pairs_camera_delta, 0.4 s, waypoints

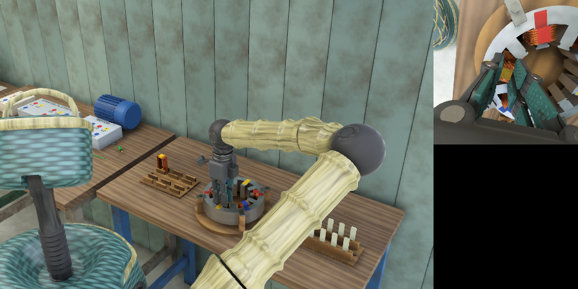R 19 169 1532, 1 88 48, 56 -40 72, 18. Camera 1007, -1 -87 -50

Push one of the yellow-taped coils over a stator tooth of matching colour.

position x=-3 y=+2 z=-4 rotation rx=-1.5 ry=-0.5 rz=+0.8 grip=-18
